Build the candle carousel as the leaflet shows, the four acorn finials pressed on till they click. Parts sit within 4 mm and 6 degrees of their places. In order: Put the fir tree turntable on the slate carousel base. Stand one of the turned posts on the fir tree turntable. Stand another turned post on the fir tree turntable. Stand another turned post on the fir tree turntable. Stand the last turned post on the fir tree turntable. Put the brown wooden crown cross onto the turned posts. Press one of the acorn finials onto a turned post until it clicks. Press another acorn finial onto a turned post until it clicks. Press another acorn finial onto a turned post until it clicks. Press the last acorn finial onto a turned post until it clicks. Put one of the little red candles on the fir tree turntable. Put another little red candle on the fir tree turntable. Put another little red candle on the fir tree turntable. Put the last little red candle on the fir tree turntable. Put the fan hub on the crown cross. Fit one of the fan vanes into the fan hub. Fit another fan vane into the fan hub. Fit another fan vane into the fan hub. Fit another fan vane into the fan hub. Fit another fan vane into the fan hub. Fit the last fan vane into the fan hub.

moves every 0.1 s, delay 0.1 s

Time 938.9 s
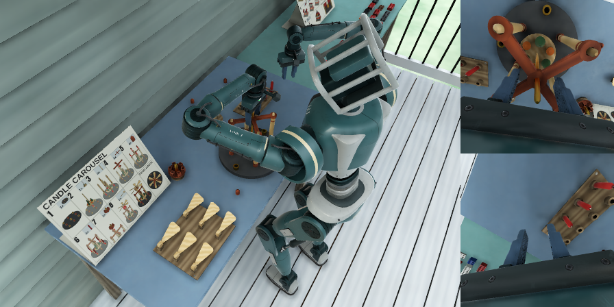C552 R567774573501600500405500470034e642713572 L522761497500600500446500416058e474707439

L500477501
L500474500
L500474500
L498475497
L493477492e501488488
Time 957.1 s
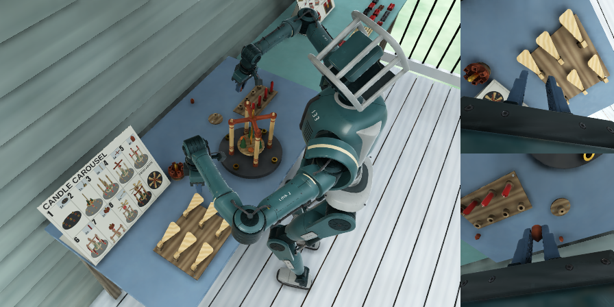C552 R512767543482597518432501426017e576708585 L472773423500600500505500400032e512723360

R512469449e478478481
R511472454e480479481
R509477461
R507486471
R504493480
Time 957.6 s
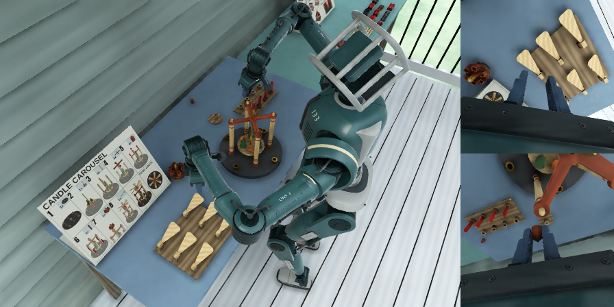C552 R517754521482597518432501426017e567698575 L472773423500600500505500400032e512723360

R502499489
R501502496
R501503499
R500502500
hold
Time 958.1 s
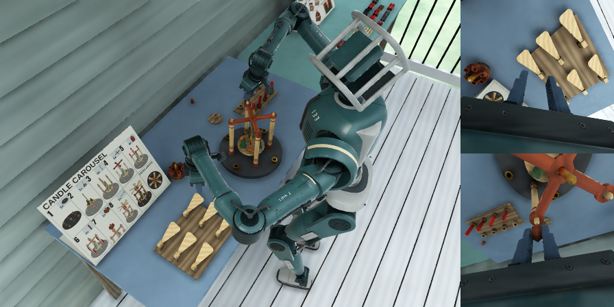C552 R518754518482597518432501426017e565697573 L472773423500600500505500400032e512723360

hold
R500503500500500501500
R500506500
R500508500
R500507500
R500507500
